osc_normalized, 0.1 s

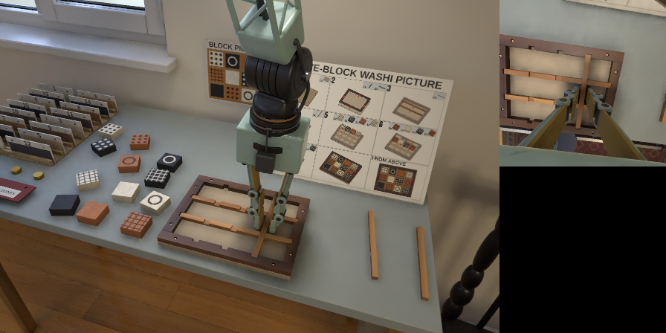R 754 -208 41, 0 0 -100, 0 -100 0, 21. Camera 193 -326 614, 77 22 -60, 30 -96 3

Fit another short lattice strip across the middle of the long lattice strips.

[0.000, 0.000, 0.044, 0.000, 0.000, 0.000, 0.71]
